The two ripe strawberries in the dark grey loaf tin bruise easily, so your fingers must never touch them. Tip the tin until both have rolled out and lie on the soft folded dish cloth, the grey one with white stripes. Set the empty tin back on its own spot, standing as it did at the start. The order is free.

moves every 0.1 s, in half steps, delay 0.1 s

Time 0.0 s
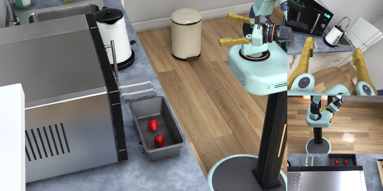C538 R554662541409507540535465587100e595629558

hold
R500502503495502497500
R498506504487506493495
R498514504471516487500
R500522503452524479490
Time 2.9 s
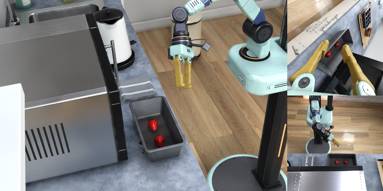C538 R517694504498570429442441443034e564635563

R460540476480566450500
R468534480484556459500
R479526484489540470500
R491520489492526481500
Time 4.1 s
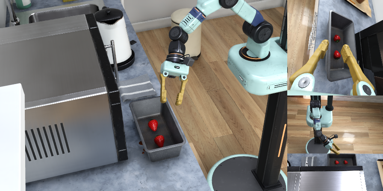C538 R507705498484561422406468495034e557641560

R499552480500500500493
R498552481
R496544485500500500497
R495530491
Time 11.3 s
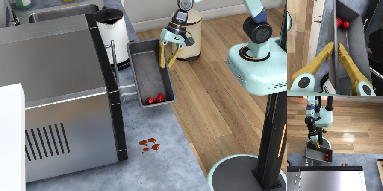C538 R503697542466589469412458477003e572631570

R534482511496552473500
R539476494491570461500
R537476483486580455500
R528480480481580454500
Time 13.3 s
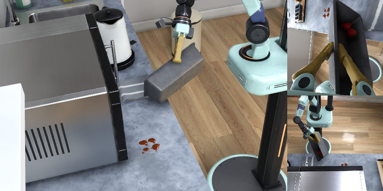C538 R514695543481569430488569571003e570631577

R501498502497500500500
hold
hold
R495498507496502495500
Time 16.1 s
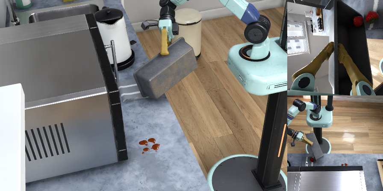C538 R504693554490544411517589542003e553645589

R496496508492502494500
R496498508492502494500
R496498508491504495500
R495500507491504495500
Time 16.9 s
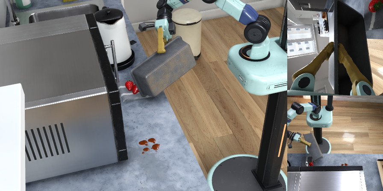C538 R502693557490535407525591532003e550651593

R495500509491502495500
R495500509489504493500
R495500509489504493500
R495500509489502493500
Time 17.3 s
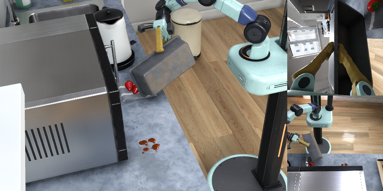C538 R500694559490529405530592525003e548655594

R495500509491502492500
R493500511490504490500
R495500509489504493500
R497500505492502496500
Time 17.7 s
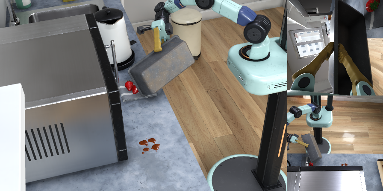C538 R499694561489524403536592518003e547659596

hold
hold
hold
hold
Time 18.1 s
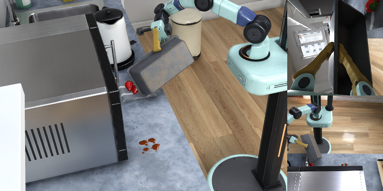C538 R498694561489521403537592515003e546661597

R506490492504498502500
R515482480508496506500
R522476467512492511500
R527472454518488516500
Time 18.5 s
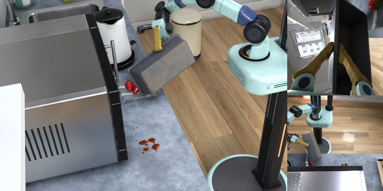C538 R500692559490525404534592520003e547657596

R530476445529480526500
R532484438535470536500
R537496434543460550500
R542506435550452562500
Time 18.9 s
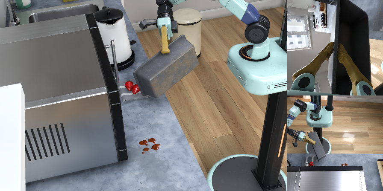C538 R506688547498545411508589545003e552645587

R544510441550446570500
R540508447542444574500
R529512450534444573500
R519518451524444571500
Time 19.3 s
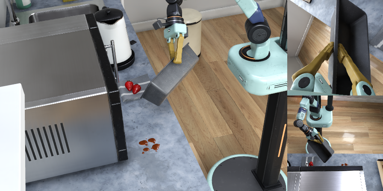C538 R514691534497573431447557563003e564634575

R505524447516442570500
R492530442509442568500
R484534436502448563500
R477538431497454557500
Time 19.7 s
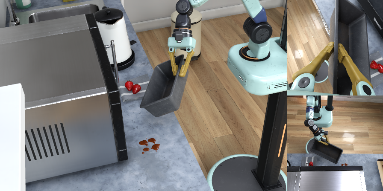C538 R515697522486575436408513536003e569631569

R473544419493460552500
R471548413492466548500
R473548419490474539500
R477544431491480530500
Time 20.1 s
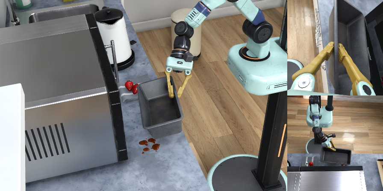C538 R510707504480566428402480508003e561637563

R483538447492486522500
R490530462493490513500
R494522477494494508500
R495514484497496505500
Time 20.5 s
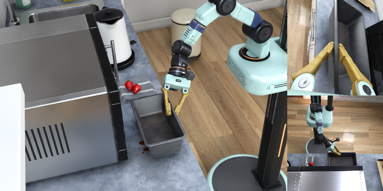C538 R507715494480560423405468500003e554645556

R497510493
R499510498
R500508503
R500504503
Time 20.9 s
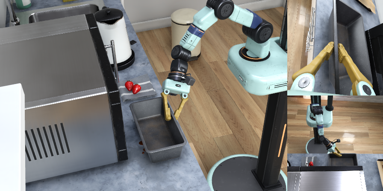C538 R506718492480559422406466499003e552648554

R500502503
hold
hold
R500498500
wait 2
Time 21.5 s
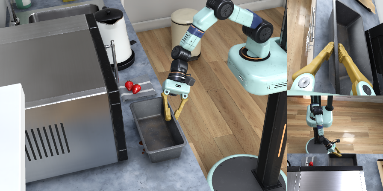C538 R506718492480559422406466499003e552648554

hold
R500500500500500500526
hold
hold
hold
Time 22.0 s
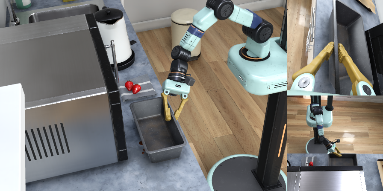C538 R506718492480559422406466499003e552648554

hold
hold
hold
hold
R501494504500500500503
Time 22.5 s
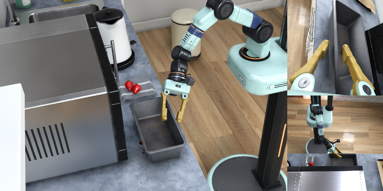C538 R506718492480559422406466499032e552648554

R505482509501500502500
R512460518501500502508
R525432537
R533416550500500500506
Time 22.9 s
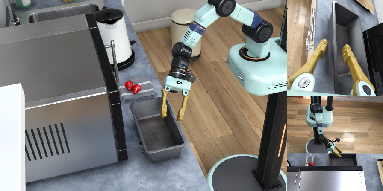C538 R507715493479559422406466499039e554645556

R538418557
R536434551
R525456537
R514476520
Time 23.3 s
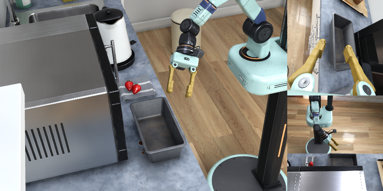C538 R515698505478559422406465499048e567633565

R505492509
hold
R500500500
hold
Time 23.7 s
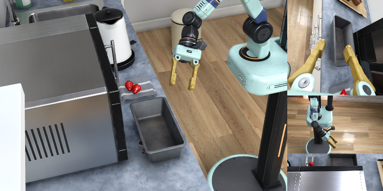C538 R516695508479559422406465499048e569632566

hold
hold
hold
hold
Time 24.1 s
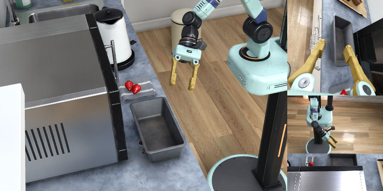C538 R516695508479559422406466499048e569632566

hold
hold
hold
hold
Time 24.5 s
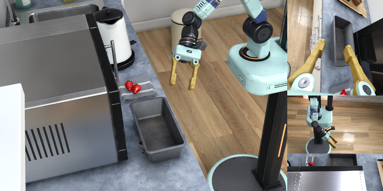C538 R516695508479559422406466499048e569632566

done
